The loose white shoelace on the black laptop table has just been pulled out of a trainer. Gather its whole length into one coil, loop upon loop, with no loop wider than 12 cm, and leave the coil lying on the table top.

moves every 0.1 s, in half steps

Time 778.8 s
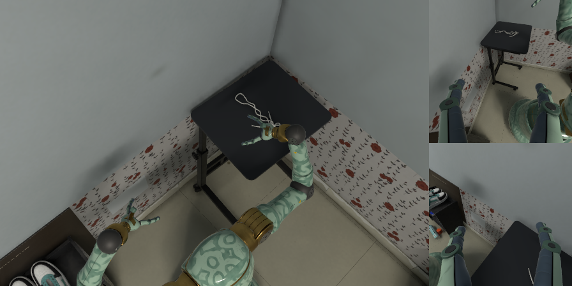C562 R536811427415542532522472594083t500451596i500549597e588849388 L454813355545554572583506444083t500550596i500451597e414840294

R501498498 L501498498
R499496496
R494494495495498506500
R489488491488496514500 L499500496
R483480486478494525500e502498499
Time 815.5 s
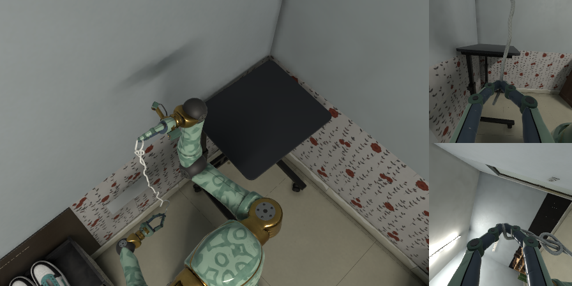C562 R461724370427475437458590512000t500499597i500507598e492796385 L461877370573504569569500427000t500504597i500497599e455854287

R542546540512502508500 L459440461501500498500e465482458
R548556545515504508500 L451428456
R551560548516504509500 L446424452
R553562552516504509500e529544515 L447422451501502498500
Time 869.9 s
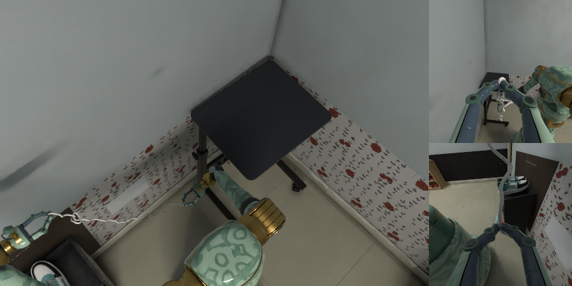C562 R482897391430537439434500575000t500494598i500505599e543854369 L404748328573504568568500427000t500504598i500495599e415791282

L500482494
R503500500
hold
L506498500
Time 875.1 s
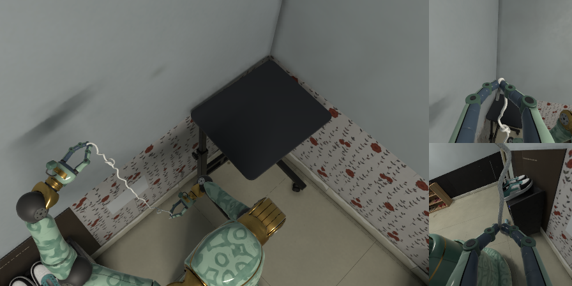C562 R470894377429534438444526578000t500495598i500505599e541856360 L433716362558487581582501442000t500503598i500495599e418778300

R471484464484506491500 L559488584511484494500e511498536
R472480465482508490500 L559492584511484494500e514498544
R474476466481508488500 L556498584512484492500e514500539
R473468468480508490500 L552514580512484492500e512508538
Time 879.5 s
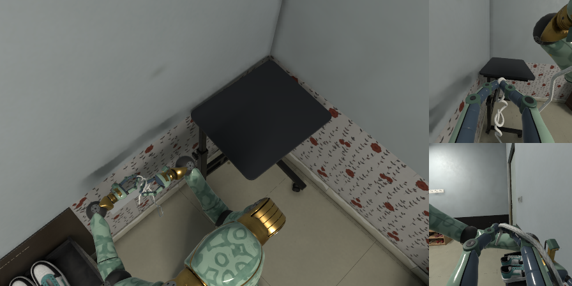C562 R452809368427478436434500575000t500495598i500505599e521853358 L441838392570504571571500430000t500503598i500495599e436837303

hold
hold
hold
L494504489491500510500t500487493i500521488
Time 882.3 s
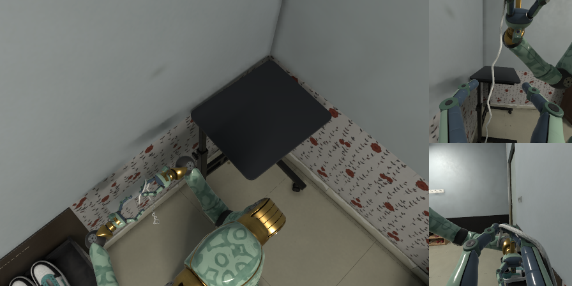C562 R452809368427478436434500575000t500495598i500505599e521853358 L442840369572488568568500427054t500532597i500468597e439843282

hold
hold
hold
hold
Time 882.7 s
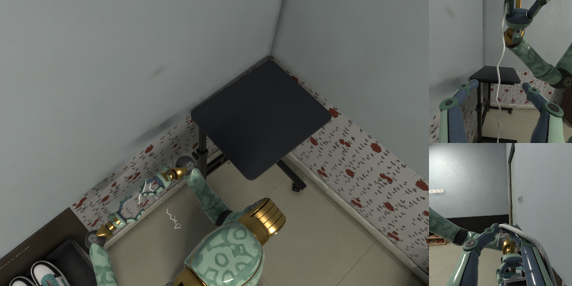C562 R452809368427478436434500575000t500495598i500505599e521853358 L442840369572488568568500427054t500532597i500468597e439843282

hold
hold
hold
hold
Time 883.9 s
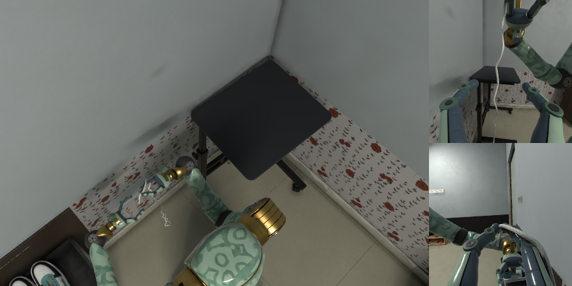C562 R452809368427478436434500575000t500495598i500505599e521853358 L442840369572488568568500427054t500532597i500468597e439843282

hold
hold
hold
hold
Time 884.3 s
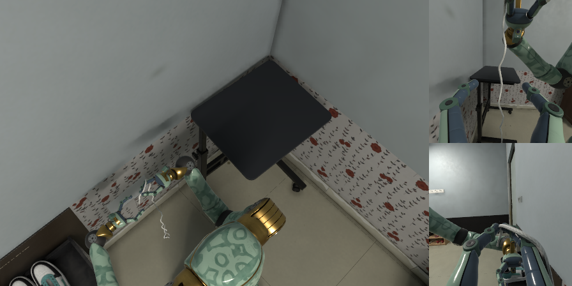C562 R452809368427478436434500575000t500495598i500505599e521853358 L442840369572488568568500427054t500532597i500468597e439843282

hold
hold
hold
hold
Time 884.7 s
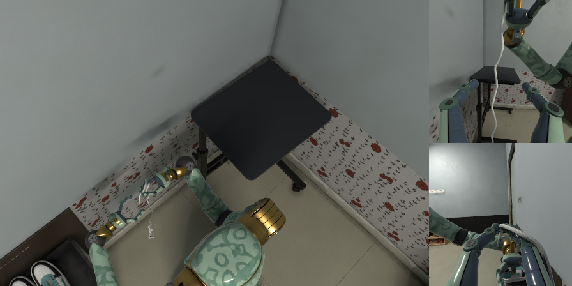C562 R452809368427478436434500575000t500495598i500505599e521853358 L442840369572488568568500427054t500532597i500468597e439843282

hold
hold
L510498509t500496500i500504500
L520498520
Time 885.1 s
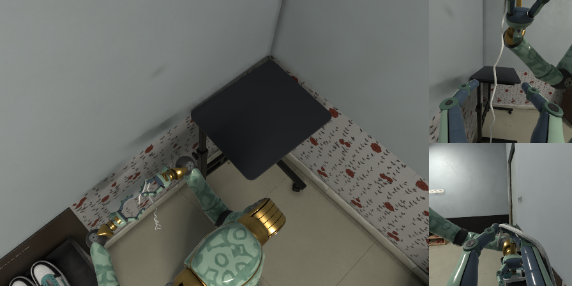C562 R452809368427478436434500575000t500495598i500505599e521853358 L444840370572488568568500427051t500531597i500469597e439843283

L530496532i500504500
L538496542t500498500i500503500
L542496546
L541496544i500505500
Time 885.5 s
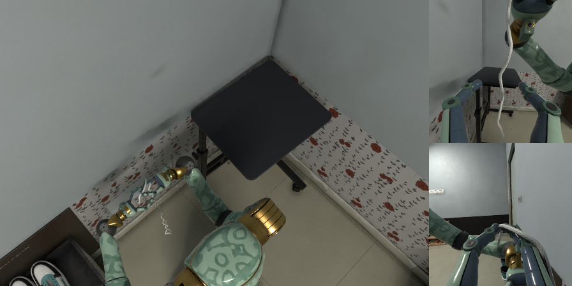C562 R452809368427478436434500575000t500495598i500505599e521853358 L451840379572488568568500427045t500528597i500472597e441845289

L533498535t500493499i500514498
L523498523t500499500i500500499
L512498511i500497500
hold
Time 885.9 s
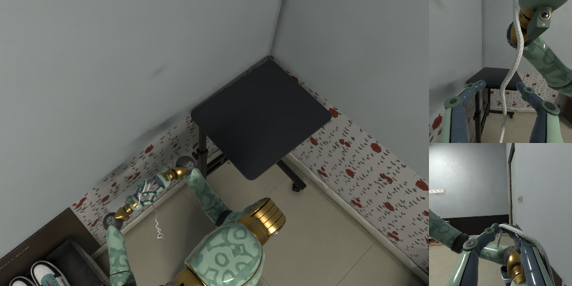C562 R452809368427478436434500575000t500495598i500505599e521853358 L455840384572488568568500427040t500526596i500476596e443845294

hold
L501498499t500501500
hold
Lt500495500i500505500
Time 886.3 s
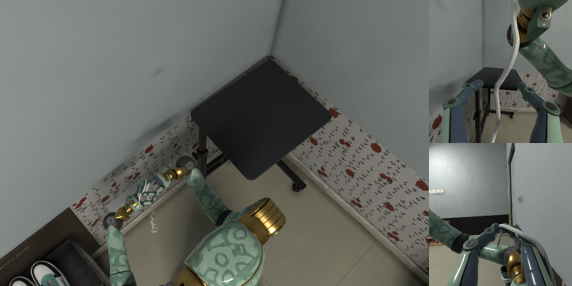C562 R452809368427478436434500575000t500495598i500505599e521853358 L455840384572488568568500427043t500527597i500474597e443845294

hold
Lt500495500i500505500
Lt500495500i500505500
Lt500495500i500505500
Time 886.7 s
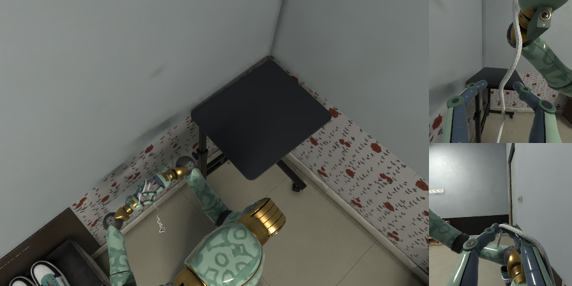C562 R452809368427478436434500575000t500495598i500505599e521853358 L455840384572488568568500427030t500520597i500479597e443845294

Lt500495500i500505500
Lt500494500i500505500
Lt500494500i500505500
Lt500495500i500505500
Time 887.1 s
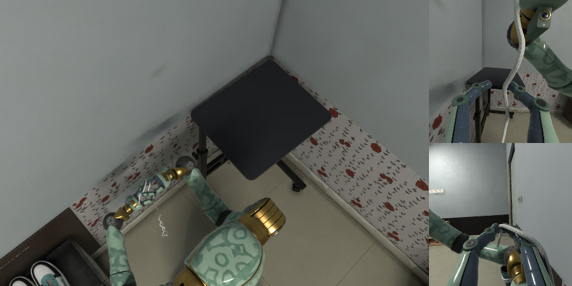C562 R452809368427478436434500575000t500495598i500505599e521853358 L455840384572488568568500427018t500513597i500485597e443845294

Lt500494500i500505500
Lt500495500i500505500
Lt500495500i500505500
Lt500494500i500505500
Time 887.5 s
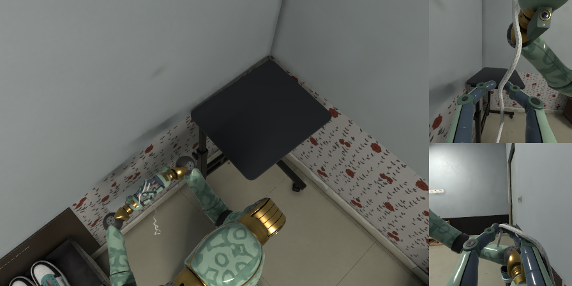C562 R452809368427478436434500575000t500495598i500505599e521853358 L455840384572488568568500427006t500508597i500490597e443845294

Lt500494500i500505500
Lt500495500i500506500
Li500506500
Lt500497498i500504498
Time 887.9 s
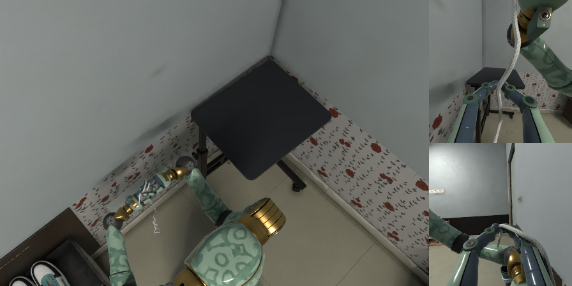C562 R452809368427478436434500575000t500495598i500505599e521853358 L455840384572488568568500427000t500503597i500495598e443845294

Lt500492496i500511494
Lt500494497i500508496
hold
hold
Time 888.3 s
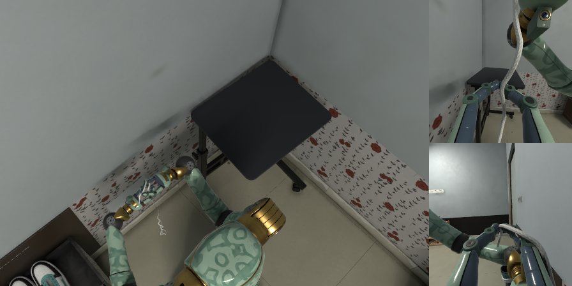C562 R452809368427478436434500575000t500495598i500505599e521853358 L455840384572488568568500427000t500502596i500495597e443845294

hold
hold
Lt500496498i500507497
L503498500e513508509
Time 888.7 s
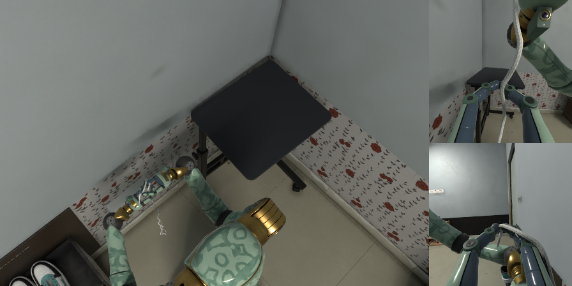C562 R452809368427478436434500575000t500495598i500505599e521853358 L455840384572488568568500427000t500502596i500495597e443845294

Le529516515
Le535520518
R496500504 L514500493500494500500e540524500
R488500513 L527498484499484501500e539526474
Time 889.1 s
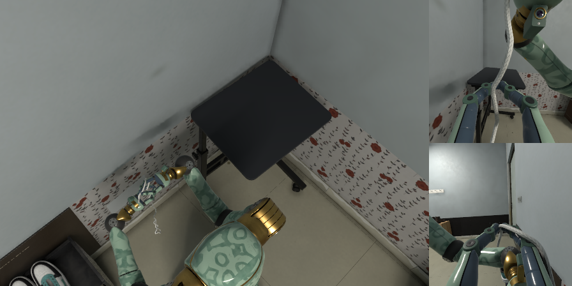C562 R451810369427478436434500575000t500495598i500505599e521853358 L457840383570488570571500429000t500502596i500495597e450850295

R479506524503500497500 L546492472495472506500
R469516534504500496500 L566484462489462509500t500495497
R468526536504500496500 L569472462484460512500t500489494i500515492
R472536531503500497500 L559460467478464513500t500485491i500521487e497496449
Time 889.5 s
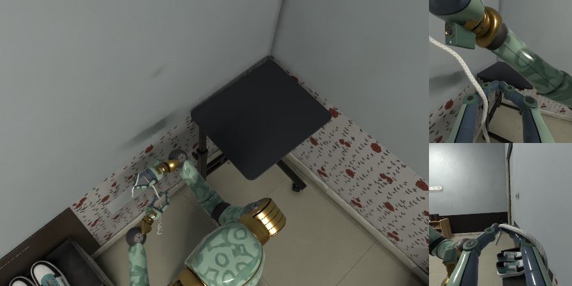C562 R445814376426481435434500575000t500495598i500505599e517850363 L469836376549501587587500451000t500501596i500495597e456853280

R476548527503500497500 L545446473473472516500t500486492e496498489
R484560518 L527432484463480518500t500486492e484496542
R501566514 L508426494454488518500
R529562518 L492432501454500518500
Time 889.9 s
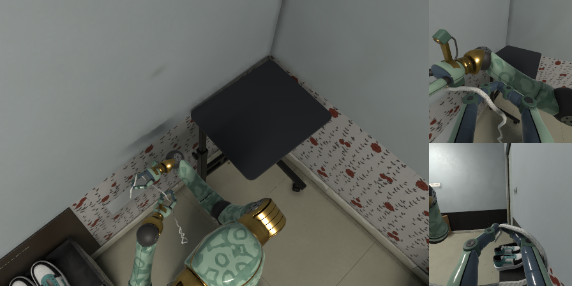C562 R443827381426482435434500575000t500495598i500505599e517849365 L473822373536532587592500462000t500500596i500495597e451852287

R558554525 L482442503460512518500
R578544529 L478452504467524516500
R585534522 L474460509474532514500
R575526494 L470468519481542512500
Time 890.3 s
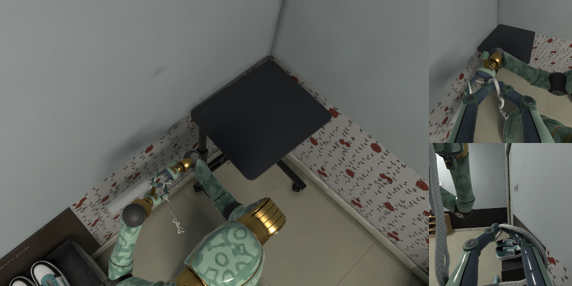C562 R459837386426483435434500575000t500495598i500505599e528853365 L468813375546556569583500444000t500500596i500495597e437837303

R563518468 L468478527486550509500
R554506451e539520449 L465490533495554503500
R546490442 L465504536504552496500
R530474433 L471522536512548484500
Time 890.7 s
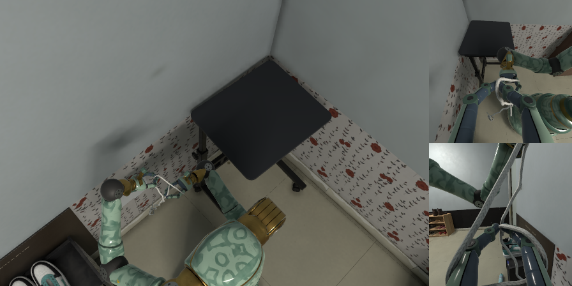C562 R470837375426483435434500575000t500495598i500505599e538858354 L461812382569556545555499417000t500500596i500495597e433828313

R508464424 L478536534516540476500
R481458419 L488544529517528472500
R466450427 L497550521516518466500
R469440448 L502560513520510459500
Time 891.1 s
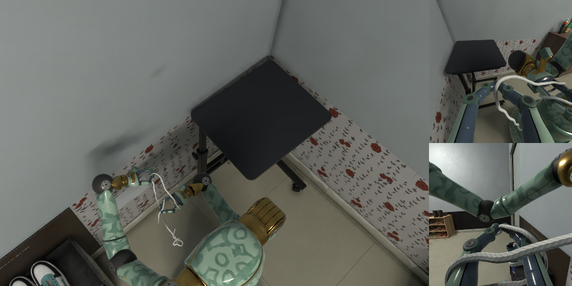C562 R465827359426483435434500575000t500495598i500505599e538859345 L458822388588532535537500407000t500500596i500495597e439831317

R474432475e458494505 L507570501521498455500
R476430503 L513572488520486456500
R472434523 L521566479519474461500
R466448539 L528552471518464468500
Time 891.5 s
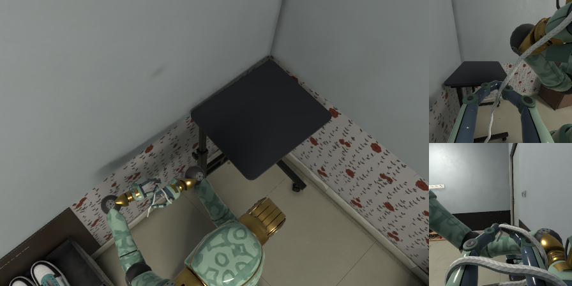C562 R459813361426483435434500575000t500495598i500505599e528857350 L462837386587497550550500413000t500499595i500494597e450845310

R463464542 L531536468514460478500
R468478536 L525518472508466488500
R477490525 L519506479503476497500
R489498512 L509502490500488500500
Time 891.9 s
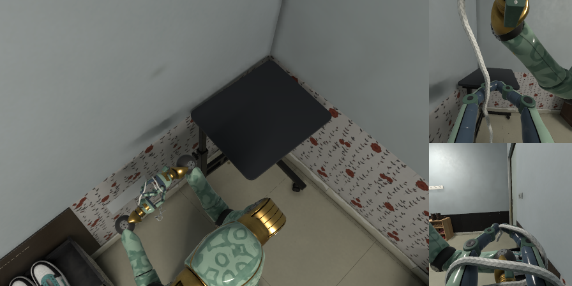C562 R453809368426483435434500575000t500495598i500505599e521853359 L466841381573488567568500427000t500499595i500494597e462855297

L504500496500496500500
R501498499
L503498500
hold
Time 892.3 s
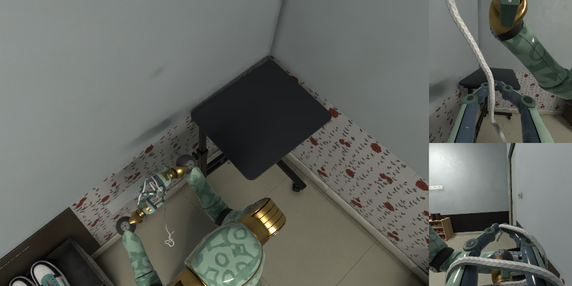C562 R453809368426483435434500575000t500495598i500505599e521853359 L466841381572488568568500427000t500499595i500494597e463855296

hold
Lt500491495i500518490
Lt500488492i500522486
hold
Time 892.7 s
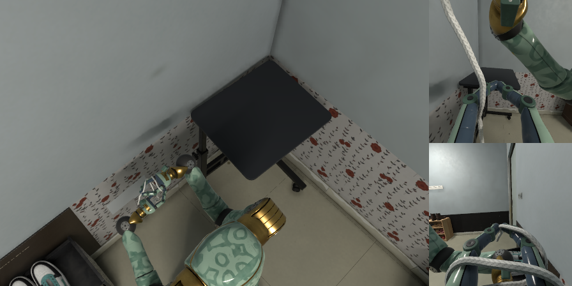C562 R453809368426483435434500575000t500495598i500505599e521853359 L466841381572488568568500427000t500499595i500494597e463855296

hold
Lt500488493
hold
hold
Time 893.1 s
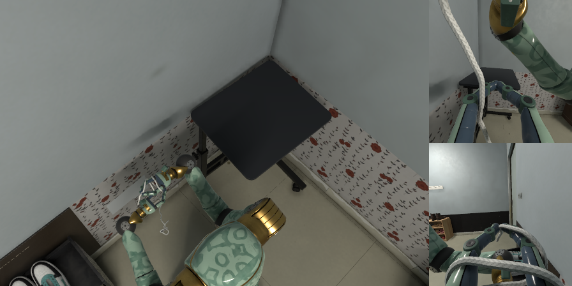C562 R453809368426483435434500575000t500495598i500505599e521853359 L466841381572488568568500427000t500499595i500494598e463855296

hold
R491502510 L509496490499486501500
R477506525 L519492479497470503500
R470516537 L528480471489460509500e546516442
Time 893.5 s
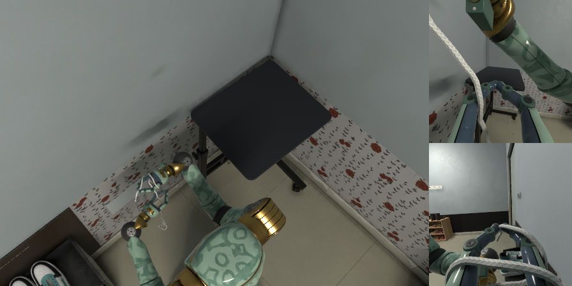C562 R449811372426483435434500575000t500495598i500505599e519851361 L468840378562491578578500438000t500499595i500494598e467857291

R466530545 L531464468480454514500e540512442
R470546540 L529446470471460517500e521504468
R476560530 L523432477464468519500e498500514
R491568519 L511424488455482521500e462490570
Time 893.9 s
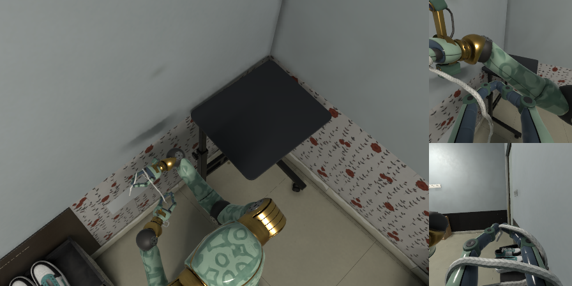C562 R443822380426482435434500575000t500495598i500505599e516849365 L473828373539519590592500461000t500499595i500494598e472859284

R511570512 L499422499452496521500
R544562520 L486434504456508520500
R575550529 L478448504464520516500
R586538517 L472456510470534516500
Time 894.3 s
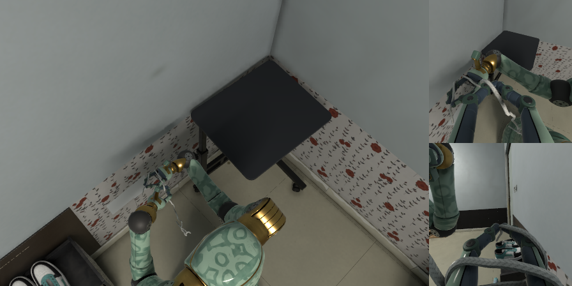C562 R454835385426483435434500575000t500495598i500505599e524852364 L470815374542550576588501452000t500499595i500494598e454849306

R581530497 L467462519477544514500e415418553
R568520472e546522460 L465474528486552509500e422422530
R557508451 L464488532495556503500e446434522
R547488438 L464508535505554494500
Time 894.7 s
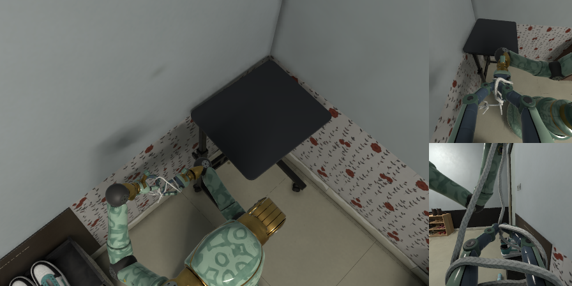C562 R468838378426483435434500575000t500495598i500505599e535857357 L462811380564559550562500422000t500499595i500494598e439833315

R535472430 L468526539512550484500
R505460422 L479540535515540474500
R477452418 L490548529518528468500
R467442431 L497558519520516462500
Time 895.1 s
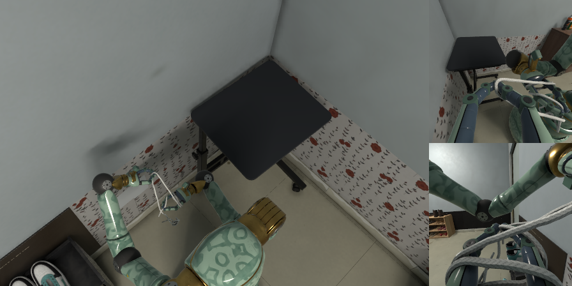C562 R467829361426483435434500575000t500495598i500505599e538859345 L458820387586537536539500408000t500499595i500494598e442832319

R470432455 L502568510521506455500
R474428487e453494517 L508574497521492452500
R474428514e444488539 L517574483521480455500
R467438535e442482553 L527562473521466465500
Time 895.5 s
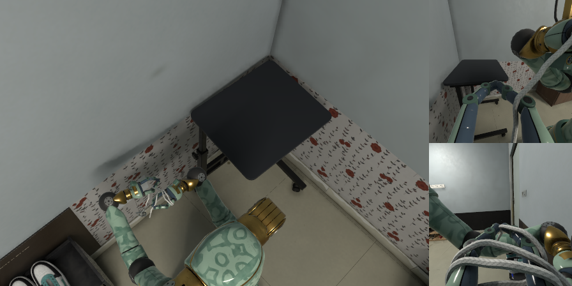C562 R461814361426483435434500575000t500495598i500505599e529857348 L461835386588500547547500412000t500499595i500494598e452844314

R459454546 L535546464517456475500
R452474551 L539524459510448485500
R449494554 L539504459503444497500
R452514551 L537484461492446506500
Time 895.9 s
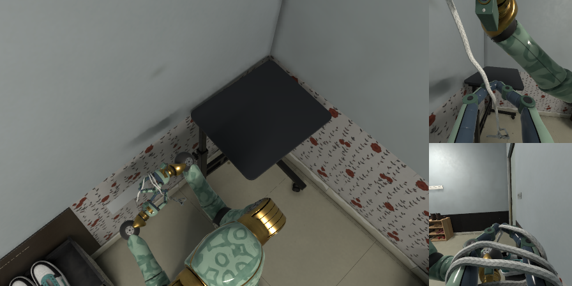C562 R450810372426483435434500575000t500495598i500505599e519852360 L468840379563491577578500437000t500499595i500494598e472858295

R457530545 L533466465481450512500e566514441
R464546538 L531446471471458517500e541504472
R473560530 L524432479463468521500e509500511
R490568518 L512424487455482521500e461490562
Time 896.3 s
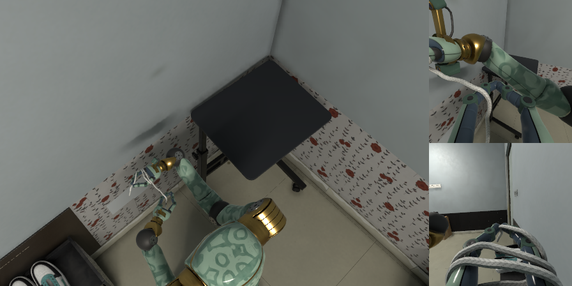C562 R443822380426483435434500575000t500495598i500505599e515849364 L473828373539518590592501460000t500499595i500494598e481859289

R509570511 L500424497450496520500e421474604
R544562520 L487434502457508518500e402456611
R575550529 L478446504464520516500e391440590
R586540517 L472454510470534516500e382426564
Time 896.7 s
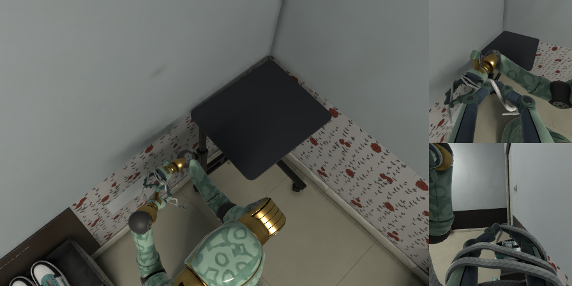C562 R454834385426483435434500575000t500495598i500505599e523852364 L470815374542550576588500452000t500499595i500494598e461851310

R581532497 L467462519475544516500e388416542
R569520473 L465474525485552511500e405420523
R560508454 L464488532496556504500e426430512
R549490439 L464506538505554494500e461454514
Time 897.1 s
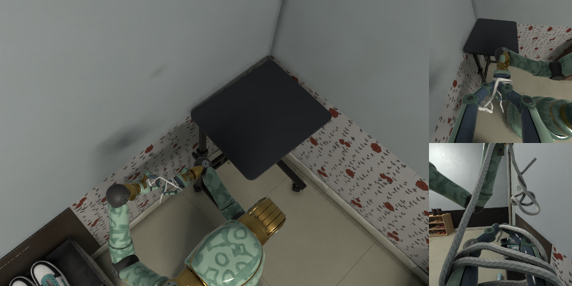C562 R468838378426483435434500575000t500495598i500505599e534857356 L462811380563559550562500422000t500499595i500494598e440834316

R534474431 L467524537512550484500
R505462422 L478538534515540474500
R478452416e485502447 L489548530518528468500
R469440430e469498462 L497558521519516461500
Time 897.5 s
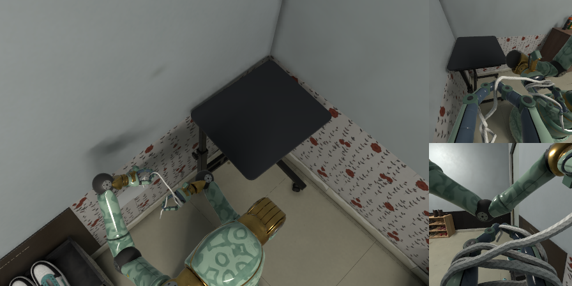C562 R467829362426483435434500575000t500495598i500505599e537859344 L458820388585538536539500408000t500499595i500494598e442832320

R469432454 L502568510521508455500
R472428486 L510574495523494453500
R475428513 L517574483521480455500
R468440533 L527562473519466463500
